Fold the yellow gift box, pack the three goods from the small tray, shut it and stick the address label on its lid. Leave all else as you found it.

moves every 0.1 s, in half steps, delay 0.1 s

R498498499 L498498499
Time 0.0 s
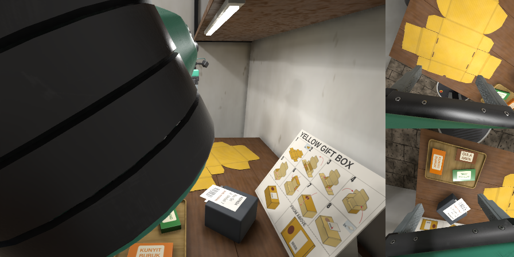C518 R487546366500600501459499591110e484504272 L494543491500600500543500410110e404502511

R498492499 L498492499
R498478499e503482503 L496478498e505484498
R497462501e503464503 L496462498e504466500
R496452500e503454503 L496452500e505456498
R496454498e501456503 L496454500e505458498
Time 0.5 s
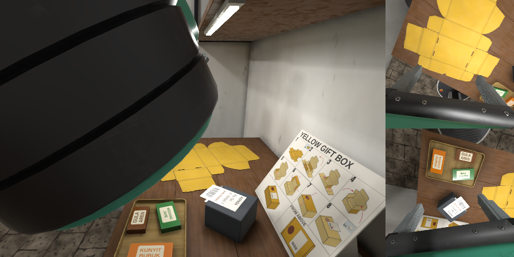C518 R487540366500600501459499591110e484499273 L494537491500600500543500410110e404498511

R498460499e501460503 L498458499e505460498
R498472499e503470503 L498472499e505472498
hold
hold
hold
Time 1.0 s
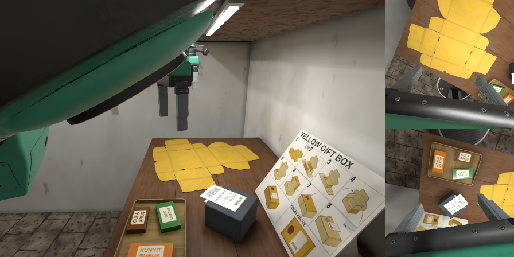C518 R487533366500600500459499591110e484490272 L494530491500600500543500410110e404489511

hold
hold
B500502500
B500508498
B499518494
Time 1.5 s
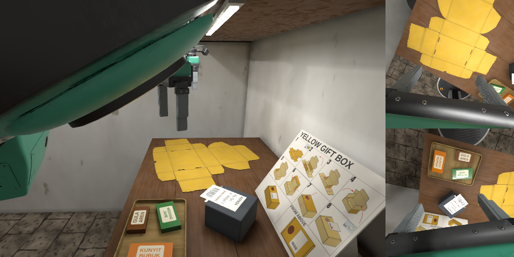C518 R487533366499600501459499591110e484491273 L494530491500600500543500410110e404489511

L496500505 B499530490
B499540488
B499548486
B498555483
B498561481
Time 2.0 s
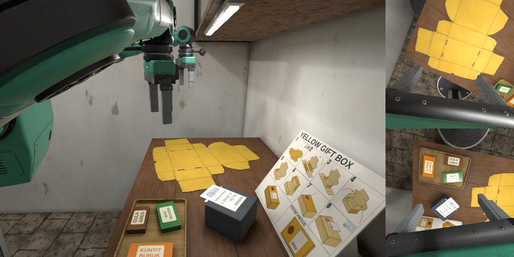C518 R477533379500600501463499593110e473490284 L490530504500600500539500408110e401489525

B499564480
R497498501 B499566480
B498566481
B498564481
B499560481
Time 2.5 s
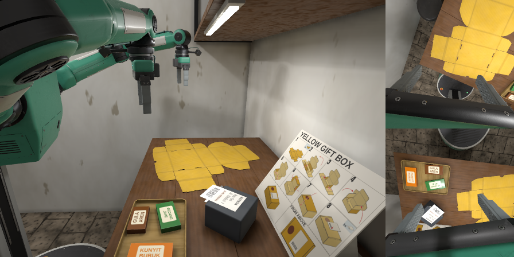C518 R463533403500600501470499595110e451491308 L485530526500600500532500405110e398489553

B499554483
B499547486
B499537489
B499527492
B499517495
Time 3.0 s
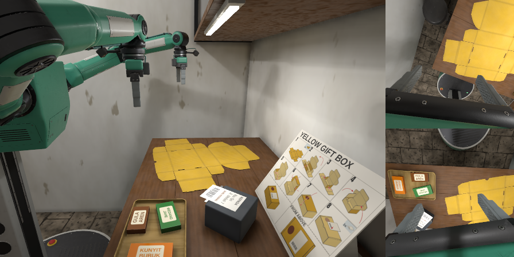C518 R453532421500600500475500597110e435491328 L482530543500600500526500404110e397489576

hold
hold
hold
hold
hold
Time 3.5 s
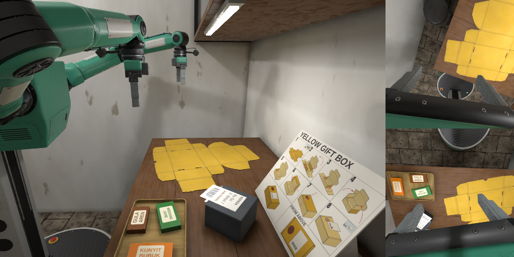C518 R453533421500600501476499597110e433491331 L482530543500600500526500403110e397489579

hold
hold
hold
R523520507502516498460 L503520497502516498460
R552544515505534497460 L511546494505534497460
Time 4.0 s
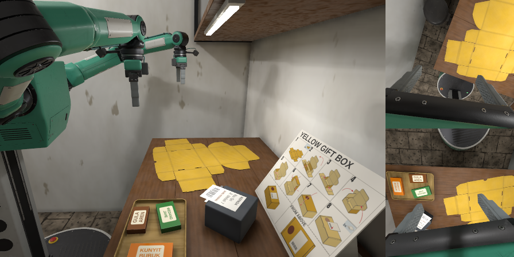C518 R453533422500600501477499597109e433491331 L482530544500600500524500403110e397489579

R579564523507550495460 L520568492507550497460
R595574526507560495460e531520529 L523580489507560495460e521536496
R600580528508564493460e533518536 L523584487508564493460e519538498
R600580528508564493460e537524539 L521584486508564493460e519540496
R600580528510564492472e540528543 L521584486507564495500e520542492
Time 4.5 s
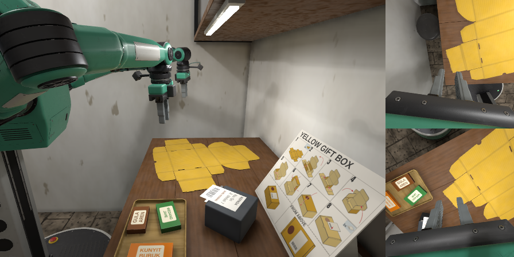C518 R477553429505600505528493596018e440496336 L488551541505600505473507404012e401498579

R600580528508564491500e539528547 L523584487507562495500
R602580528508566491500e541530556 L523584487508562493500
R602582528510566492500e540534560 L523584487508564493500
R603580526510564492500 L523584487509564494500
R601580526508562493500 L524586485509562494500
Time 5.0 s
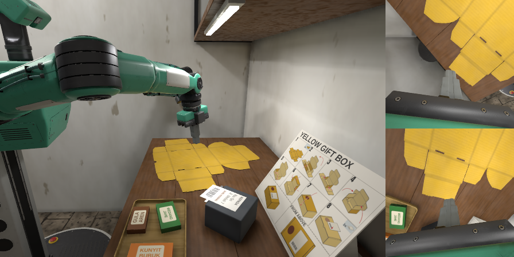C518 R505576436514599507577485562000e450503350 L495575537514599507424515437000e406509578

R591588524508558493500 L521596486508560493500
R577596521508550493500 L519604490505552495500e517554485
R547594512503530495500e522552552 L509598494503532497500
R516580503501510496500e512542529 L501580496
R500542500e505522513 L497544497
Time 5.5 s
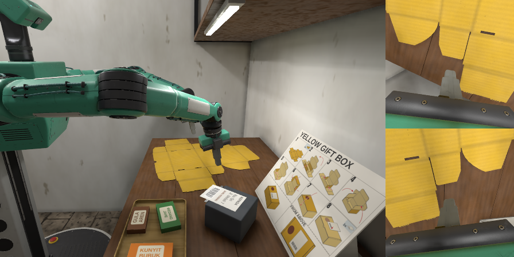C518 R524601441519598505595480525000e459517366 L500602534520598505405520476000e410522575

R496514499
hold
L498498502
hold
hold
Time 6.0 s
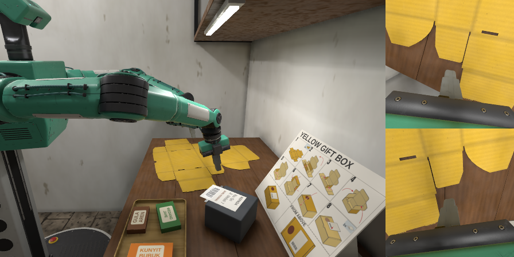C518 R524605441520598505595479524000e459519367 L500605534520598505405521476000e410525575

R496496499 L498496500
L496494501
R496496501
hold
hold
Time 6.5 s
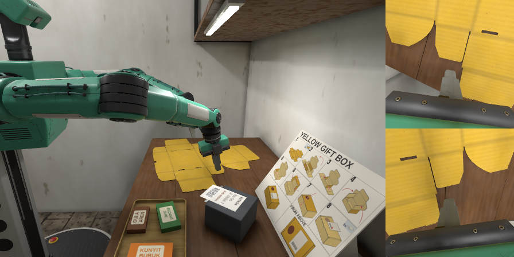C518 R524605441520598505595479524000e459519367 L500605535520598505405521476000e410525575

hold
R500518502 L498518500
R501538504 L498536502
R499540504 L500538502
R498528502 L500528502
R494518501 L496516499
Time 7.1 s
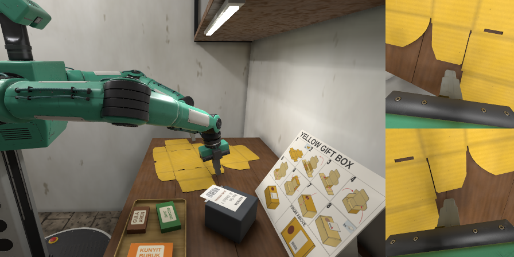C518 R524611442520598505595480524000e460523369 L500611535520598505405521476000e411529574

R492508500 L493508494
R487502503 L488504489
R480502506 L483504486
R470502506 L472504488
R458502505 L460504494
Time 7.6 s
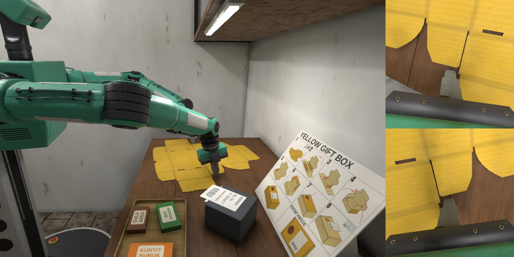C518 R522613443520598505595479524000e460524369 L499613534521598505405522476000e410529575

R448502503 L449504499
R442504502 L440504502
R438504503 L436504505
R436504505 L434504504
R436504505 L434506504e474492527
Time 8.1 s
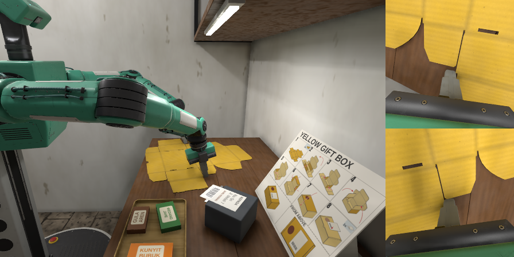C518 R510613444522598505594478524000e458521364 L487613533522597505405522476000e404528582

R442504504e497494493 L438506505e477492524
R451504502e500494500 L446506505
R458502503e500496500 L454502503500498502500
R475488503500498502500 L473490502
R492470500501500504500 L488474497
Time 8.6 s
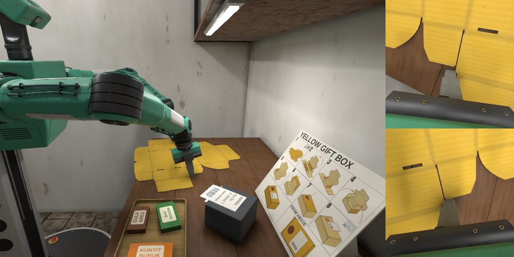C518 R497613445521598505595478524000e457519361 L473613534521598505406522475000e397526589

R502448498506512520500 L485456474497502493500
R500438498513526535500 L465450445495504487500
R494438499517532547500 L447456421492506480500
R490446500517536553500 L438466409491508476500
R492454500517538555500 L433472404491508476500
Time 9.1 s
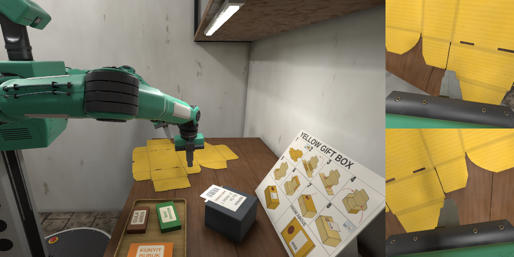C518 R496601445498599511600501508000e456517358 L465603523530595501407530477000e393522592

R495458503519538555500 L431472403489508475500
R497460503519536555500 L431470403489508473500e517514485
R499464504517536553500 L431470403489508473500
R501470506517538553500 L429472401489508473500
R504478509517538555500 L430478405490510471500
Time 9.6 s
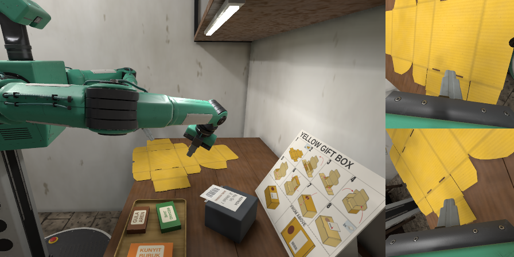C518 R495589445458583535583551479000e456524357 L447595497553584490416550480000e396526590

R510484510519536555500 L437498411495512458500
R514488513519536553500 L443518420499514447500e552594429
R517492514517538553500 L451534434500514441500e540606427
R518492512517536553500 L460540447503514437500
R516494510515530544500 L469536463505512446500
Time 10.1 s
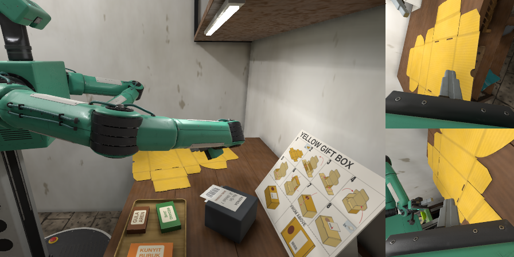C518 R499585448441543568531590470000e456540359 L430598473583551478446583487000e410553569

R512494509511524533500e496528507 L475528472503510460500e493570468
R505496505506514518500 L484514486501506478500e488540489
Le492514500
hold
L500500500
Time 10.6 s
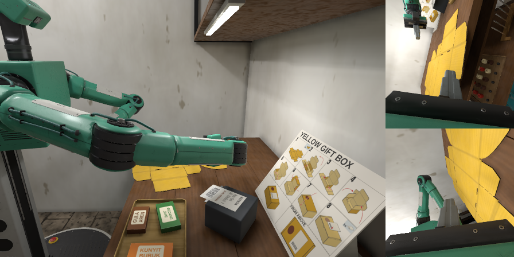C518 R502585449444526579507596474000e455544359 L425603468592530474467594491000e408564565

R498498502500500500540 L500502500500500498524
R496496501500500500540 L500512500503500486500e485526501
R496498501500500500540 L500524500507500475500e469552500
R498498502500500500531 L502540500510498461500e457574499
L507546497512500453500e450578495
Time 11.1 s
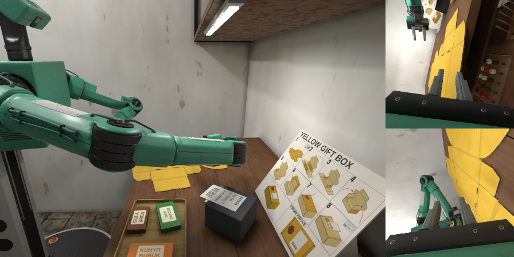C518 R502585449444526579507596474044e455544359 L426606468594522475476597494024e405570565

L523532497507500467500e458552503
L539512498503500484500e473522511
L539502500e483508513
L529500500e490504510
L514498501
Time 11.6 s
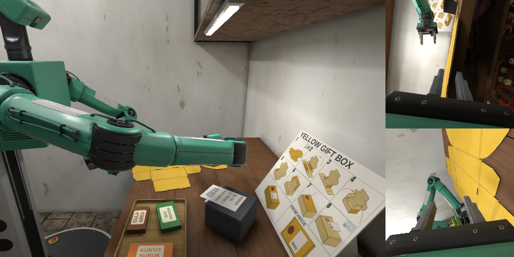C518 R502585449444525579507596474056e455544359 L433613467597500476500600500024e396582565

hold
hold
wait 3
R496496501
hold
hold
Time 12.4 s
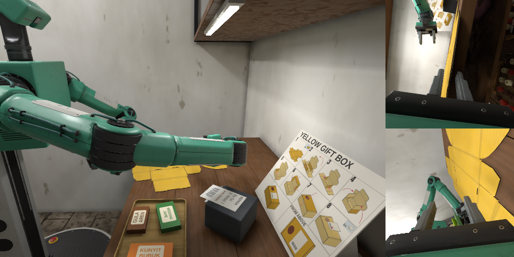C518 R502585449444525579507596474056e455544359 L435613467597500476500600500024e395582566

hold
L500498500500500500476
hold
hold
hold
hold
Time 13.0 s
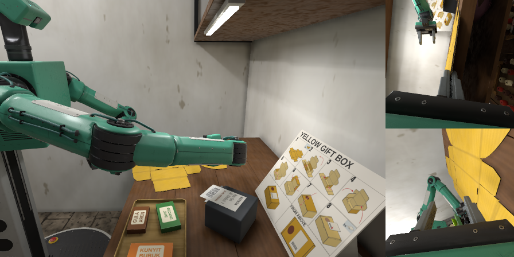C518 R502585449444525579507596474056e455544359 L436613467597500476500600500003e395582566

hold
L496492501498500500500
L496482501492500498500
L497464503487500495500
L497446505481500494500
L496436507475500493500e499486514
L496432511475500491500e501484515
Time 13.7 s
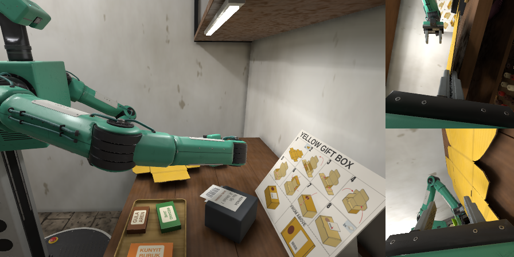C518 R502585449444525579507596474056e455544359 L435606467597496476502600491003e394581568

L496442511479500491500e499486514
L496456509483500494500
L497474505489500496500
L495490503
hold
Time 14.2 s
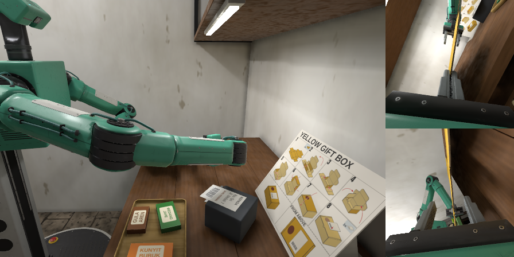C518 R502585449444525579507596474056e455544359 L435593470597487477507596473003e394579571

hold
hold
R497500505496502509500
R497504516493506521500
R494510536493508521500
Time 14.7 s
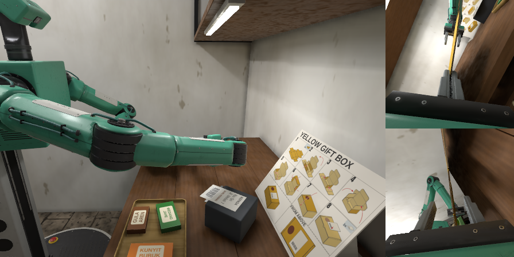C518 R502585450444524579502596472056e455544359 L434593470596487477507596473003e394579571

R493516554496506518500
R492518566498502510500
R491520570
R489516561
R486512546
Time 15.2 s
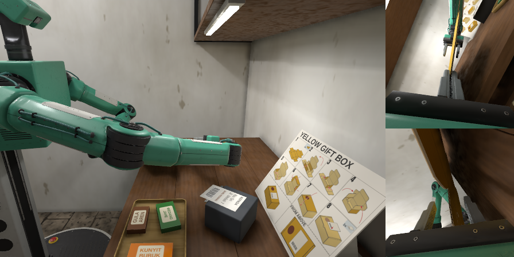C518 R500590466444520580490595470056e457549369 L435593470596487477507596473003e394579571

R487506530
R490502520
R494500509
hold
hold
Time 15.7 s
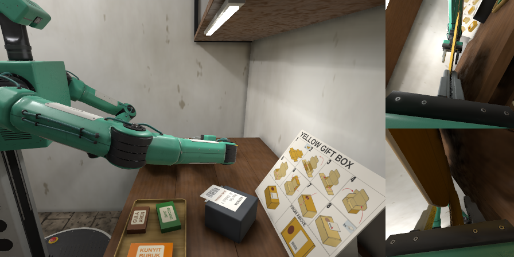C518 R498592472444520580490595470056e458550374 L434593470596487477507596473003e394579571

hold
R498498502500500500460
R498498502500500500460
R498496500500500500460
R498496500500502500469
hold
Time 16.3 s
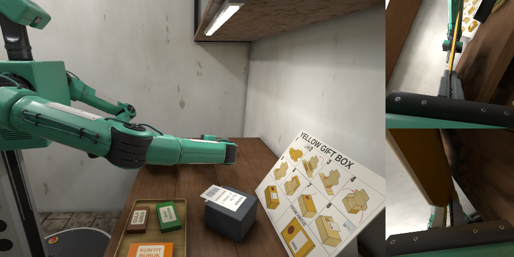C518 R498592472444520580490595470004e458551374 L435593470596487477507596473003e394579571

R496498499500500500500 L498498500
hold
hold
R498498502500500498500 L498500500500500502500
R498500502504498493500 L498500500501502506500
R498500502510494482500 L500502500500504518500
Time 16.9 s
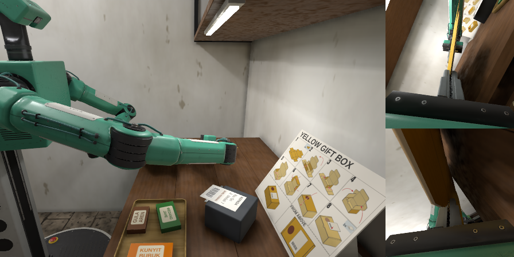C518 R498592472444520580491595470002e458551373 L434593470597487477507596473003e394579571

R498504502517490467500e502500511 L502504500501508533500e506468522
R498508502522488456500 L504506501501510543500
R494508499525488448500 L506510499501510551500e513448527
R495510497529488443500 L512512501500510555500e519434527
R497512495531488439500 L520512500500510555500e524422523
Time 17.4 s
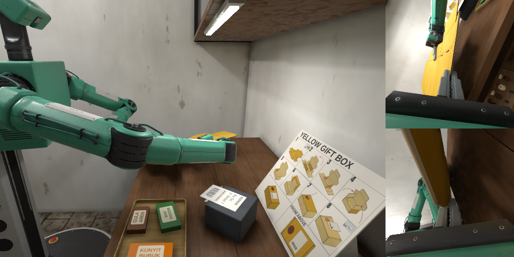C518 R498594472445525579525596487002e457551373 L435595470594517470475593474003e395571576

R499514494529490439500 L529512500500508557500
R497514493529490439500 L533512501500506557500
R495518493529492439500 L536514502500504555500
R494522491529494439500 L539516500500504555500
R492518490527496440500 L541514501500502555500e533412491
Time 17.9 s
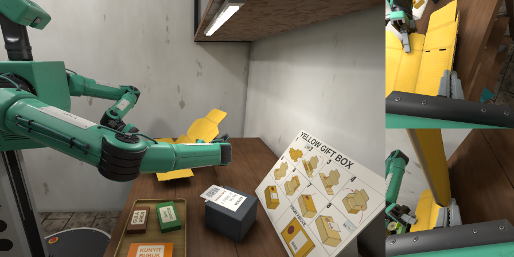C518 R499598470455531583573567514002e454555366 L443599470570562464429567476003e401550581

R489510494525496440500 L540506504497502554500
R487504495519496441500e483510464 L540498506493500552500
R486500497514498446500 L537496508490500547500
R488498499512498455500 L531498509492500537500
R492498500507498469500 L523500505494500527500
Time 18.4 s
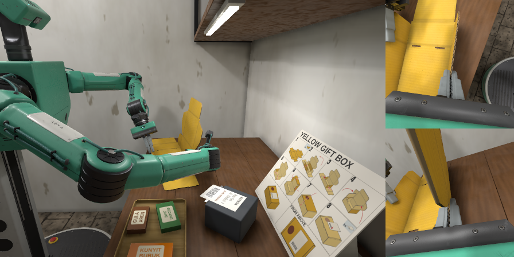C518 R497601468472533590596515525002e448560354 L453600471532585458406523475003e406531579

R493498503504498480500 L516502503497500516500
L506502501
hold
L500502500500502500500
hold
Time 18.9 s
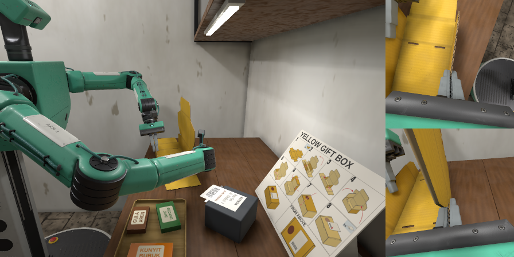C518 R496600468476533591597498526002e447561351 L457600472521587455404509473003e407530578

hold
hold
R496502501 L502502500502502500540
L508502502502502500540
R496504501 L522498505501502496540
L537490510502502490532
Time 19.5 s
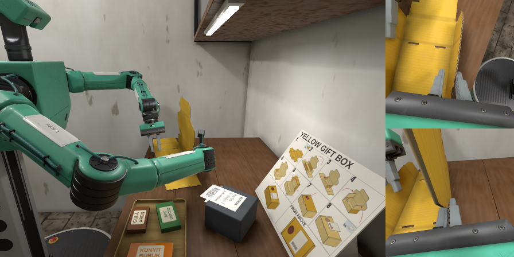C518 R496600468476533591597498526002e446561351 L458600472520587456404509474033e408530578

L548486514503500484500
L554488516504500480500e506492493
L550498513e508498490
L547508512501500494500e511504486
L541518511
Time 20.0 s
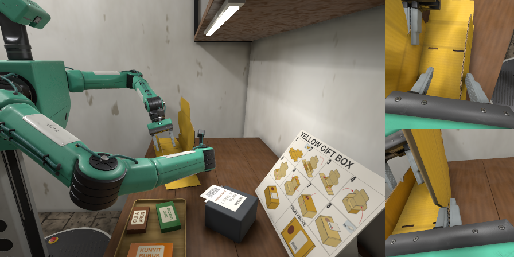C518 R496600468477533591597498525002e446561351 L470598476529586458405520475065e409528577

L537522510
L529526508
L523530507
L521538507
L523542507
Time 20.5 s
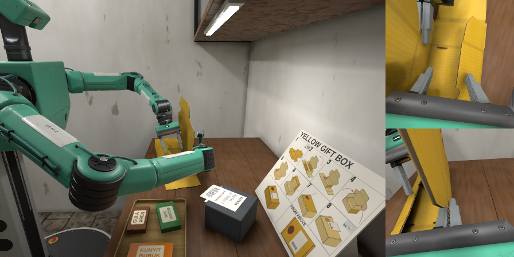C518 R497600468478534592597496524002e446562351 L477602477528586457405519476066e410532575

L521544507
L521544507
hold
hold
hold
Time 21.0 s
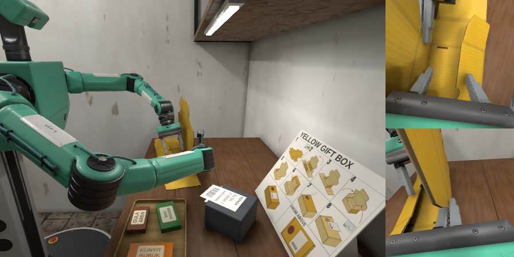C518 R497601468478534592597496524002e446562351 L478603478526586455404516476067e410533574

hold
hold
hold
hold
hold
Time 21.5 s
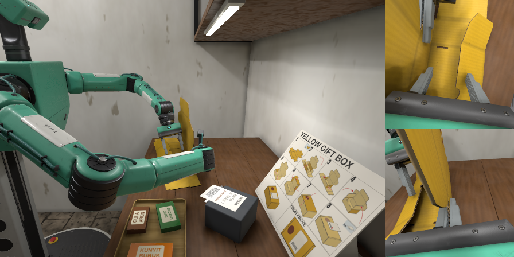C518 R497601468478534592597496524002e446562351 L478603478525586455404516476067e411533574

hold
hold
hold
L515538505
hold
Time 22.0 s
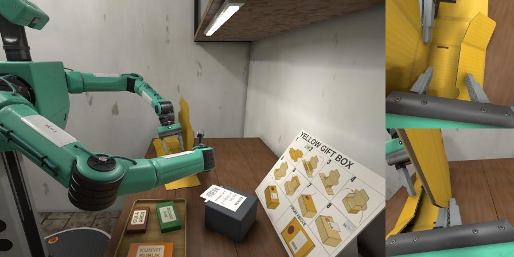C518 R497601468478534592597496524002e446562351 L478604478526586455404516476066e411533574

L513540505
L513540505
L513540505
L513542505
hold
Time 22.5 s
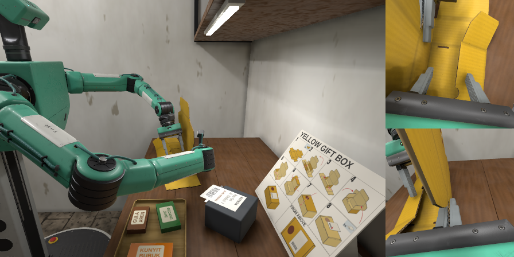C518 R497601468478534592597496524002e446562351 L478604478526586455404517476066e411534574

hold
L511540504
L511542504
hold
hold
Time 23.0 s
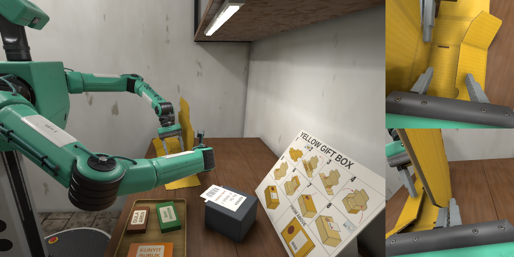C518 R497601468478534592597496524002e446562351 L479605478526585455404517476066e411534574

hold
L509542504
hold
hold
L509542504
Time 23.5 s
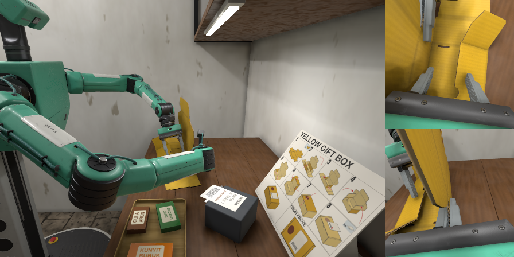C518 R497601468478534592597496524002e446562351 L479605478527585455405517476065e410534574

hold
hold
L507542504
hold
hold
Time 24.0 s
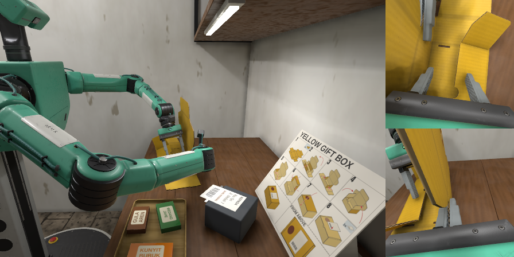C518 R497601468478534592597497525002e446562351 L479606478527585455405518476065e411535574

hold
hold
hold
hold
hold
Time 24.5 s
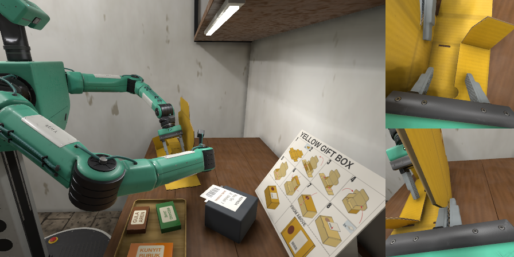C518 R497600468478534592597497525002e446562351 L479606478527585456405518476065e411535574

hold
hold
hold
hold
R493504503 L498512500
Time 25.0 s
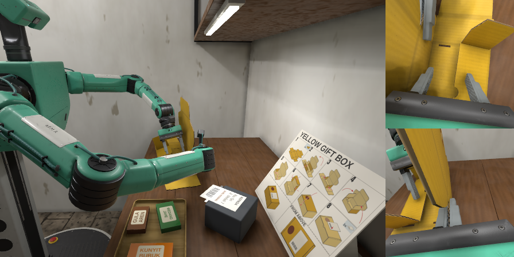C518 R497600468478534592597497525002e446562351 L479607478528585456405518475065e411535574

R493506503 L490490498
L475472495503498495500
L457462489
L446468486e491478512
L445470488e491474512
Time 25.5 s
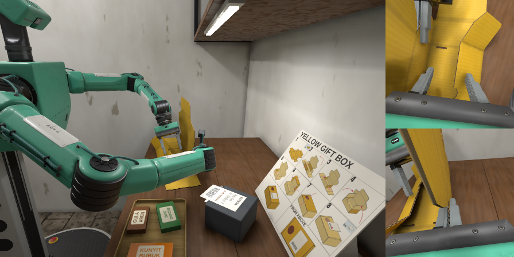C518 R497600468477534591597498525002e447562351 L475601477530586458405520475065e409532576

L460438504
L485402523504500499500
L523400554510498492500
L555424577515498489500e480450516
L570452572514498491500
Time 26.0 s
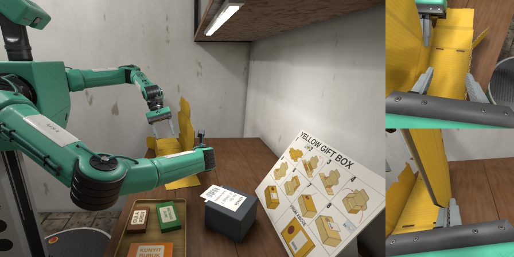C518 R496600468477534591597498526002e447561351 L469582481533586461406525475065e404520581

L572472554509498494500
L569496533
L565508522
L554514516e518514481
L540514513e516510483
